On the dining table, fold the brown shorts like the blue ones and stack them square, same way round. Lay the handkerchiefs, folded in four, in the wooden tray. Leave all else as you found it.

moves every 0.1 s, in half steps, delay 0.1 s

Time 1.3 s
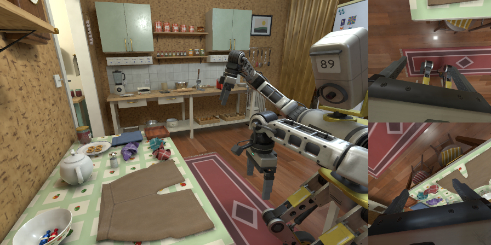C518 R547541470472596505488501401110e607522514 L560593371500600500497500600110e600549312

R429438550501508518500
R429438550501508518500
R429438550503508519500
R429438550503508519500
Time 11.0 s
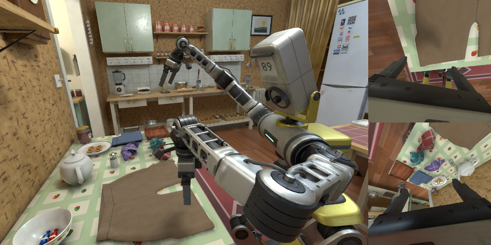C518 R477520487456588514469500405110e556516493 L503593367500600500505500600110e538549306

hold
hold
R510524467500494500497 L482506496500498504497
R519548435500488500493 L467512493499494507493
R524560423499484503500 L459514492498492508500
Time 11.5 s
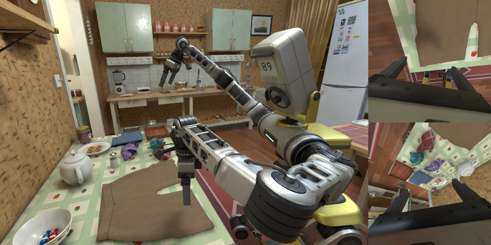C518 R477521485455588514471500404107e556517495 L501593367499600500505500600107e538549305

R524558423499484503497 L459512492499492510497
R524558423498484501500 L459512491499494510500
R523558420500484500497 L459514491499494510497
R524558421500484500500 L459514492499492510500
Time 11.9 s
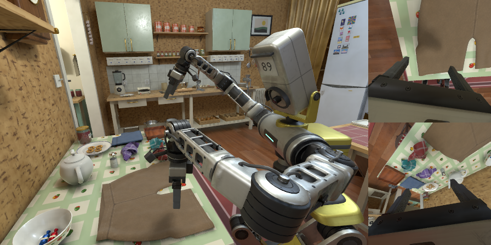C518 R482534468453588509482500402100e558522502 L493596366492600499499501600100e536551307

R526558422498484501496 L459512492499492510496
R524558423498484501500e492506498 L459512491499494510500
R524558423498484501497 L459514491499494510497
R524558421500484500500 L460514490497492511500
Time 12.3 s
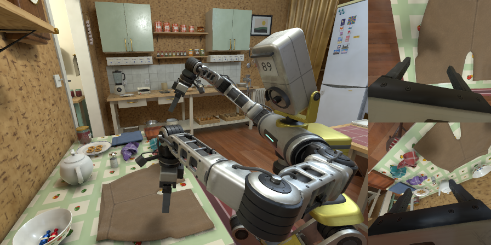C518 R487547452451587503493500400093e556524503 L484599364486599497494502600093e535552308

R524558421500484500497 L459514492499492510497
R524558423498486501500 L459512492499494510500e492500511
R524558423498484501496 L459512492499494510496e494498510
R524558423498484501500 L459512492499492510500
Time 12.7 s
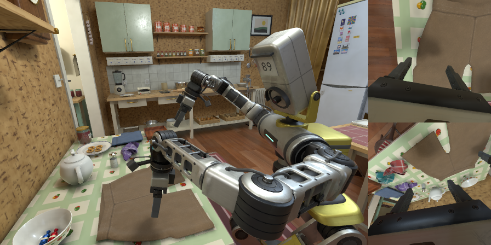C518 R492559435451587497504500400087e552525499 L475602362479598495488502599087e533553310

R524558423500484500497 L459512491499492510497
R524558423500484500500e473504458 L460512490499494510500
R524558423498484501497e474504455 L461512491499494510497
R524558423499486503500 L459514492499494510500
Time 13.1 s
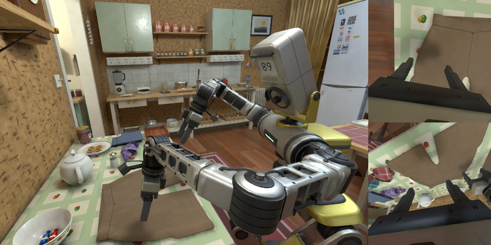C518 R497571418451587492516500401080e546527491 L466604360473596493483502599080e532554313

R524558423499486503496 L459514492499492510496
R524558423500484500500 L460512490499492510500
R526558422500484500497 L461512491499494510497
R524558421498484501500 L459512491499494510500
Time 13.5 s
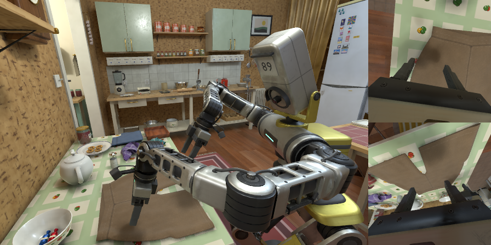C518 R502584401451586486527500404073e539529480 L458607359466594490478502597073e530556316

R524558421499484503497 L459512491499492510497
R524558423499484503500 L459512492499492510500
R527556424498484501496 L461512491499494510496
R527556424498484501500 L461512491497494511500
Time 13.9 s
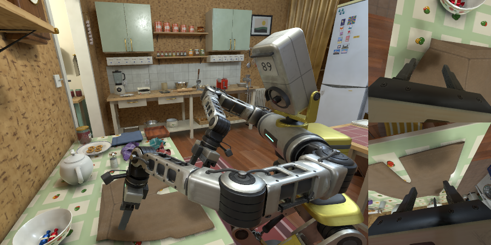C518 R507597385452585480538500407067e534534466 L449610357461591488472501596067e528558320

R524558423500484500497 L460512490499492510497
R524558423501486502500e498530424 L459512491499492510500
R525554428499486503500e501528431 L461510491498494508500
R517534455498490501500 L478506496498496505500
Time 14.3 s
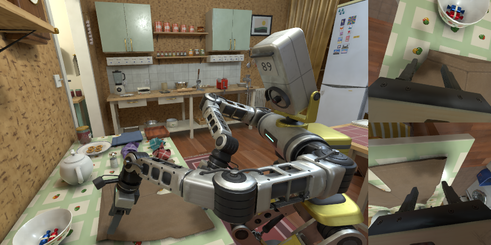C518 R512609368454585475548500412060e532541450 L440612355455588484467500594060e526561325

L493502499
hold
hold
R502508499500504500500 L497510499
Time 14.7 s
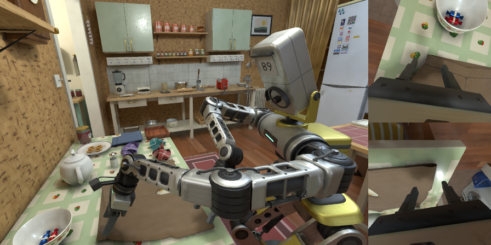C518 R514613362455585473552500414060e532544445 L437613355453587483466500594060e525562327

R505518497501508497497 L493518499500500500497
R507522496503510496500 L491522500
R506522499503510496500 L492522502
R506522499501510497500 L492522502
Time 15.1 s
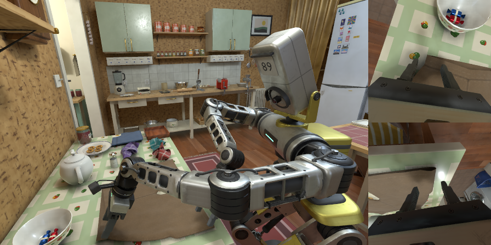C518 R514616362455586475548500412057e532545443 L436616355453587483465500594057e524563328

R506522499501508497500 L492522502
R504520500 L494520501
R502518499500502500497 L498518501500500500497e497500504
R500516500500500500497 L500516500
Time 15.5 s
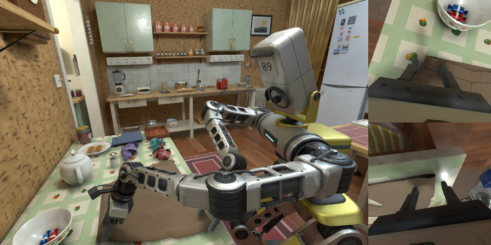C518 R516621362455587478543500410057e532547440 L435621355453587483466500594057e524566330

R500516500 L500514500
L500512500
R500504500
hold
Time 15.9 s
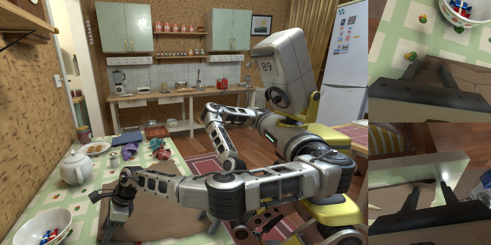C518 R516624362455587479543500410054e532549440 L435624355453587483466500594054e524566331

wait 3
R500502500
L500504500
R500504500
R498504501500500500492 L500504500500500500492
R497504504 L500506504
R495504507500502500483 L498506508499500498490
